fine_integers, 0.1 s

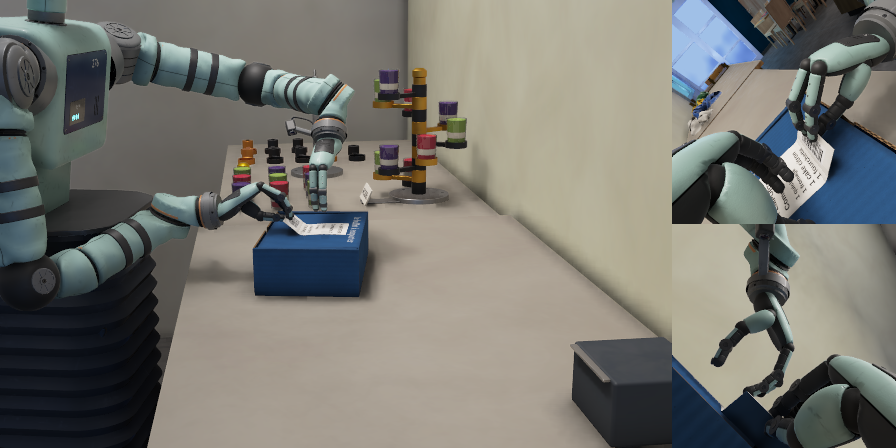R 457 -25 102, 87 2 -50, 50 1 87, 0, tips 13 37 103, 17 43 105, 3 44 104. L 510 26 115, 0 -4 -100, -1 100 -4, 36, tips 13 -15 105, 18 -64 105, 3 -63 105. Base. Camera 689 -1495 464, -10 96 -25, 100 9 -2
45711,-2457,10196,15738,15985,9288,0,1253,3665,10343,1732,4311,10496,298,4378,10445,51038,2597,11530,126,-31394,627,3609,1287,-1496,10453,1766,-6381,10498,329,-6349,10542,0,0,0

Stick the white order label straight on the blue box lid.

45675,-2554,10269,15745,15989,9282,0,1848,6397,8824,1582,2034,9108,435,3222,9758,50999,-380,11074,126,-31395,139,3573,1281,-1502,10454,1767,-6386,10496,335,-6308,10534,-6,2,0
